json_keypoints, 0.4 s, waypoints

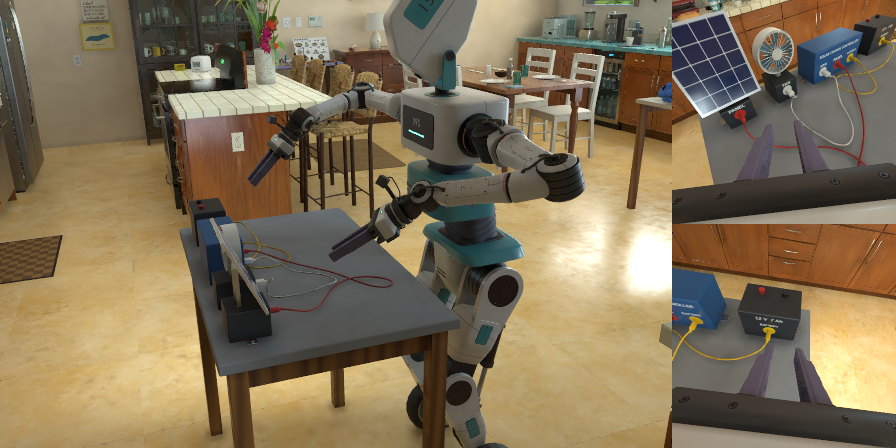R 546 -413 164, 69 1 -72, 0 -100 0, 34. L 470 244 145, 73 -38 -57, -47 -88 0, 33. Base. Camera 897 1615 736, -28 -90 -34, -95 31 -3
{"right": {"points": [463.6, -413.3, 251.0, 546.4, -385.8, 164.3, 546.6, -439.4, 164.1]}, "left": {"points": [382.9, 290.3, 212.9, 457.9, 221.0, 144.6, 482.6, 267.6, 144.7]}, "base": [0.0, 0.0, 0.000]}

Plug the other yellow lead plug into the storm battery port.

{"right": {"points": [454.2, -421.1, 262.6, 536.7, -393.7, 175.7, 537.0, -447.2, 175.5]}, "left": {"points": [383.0, 290.2, 212.8, 458.1, 221.0, 144.4, 482.7, 267.7, 144.6]}, "base": [0.1, 0.0, 0.000]}
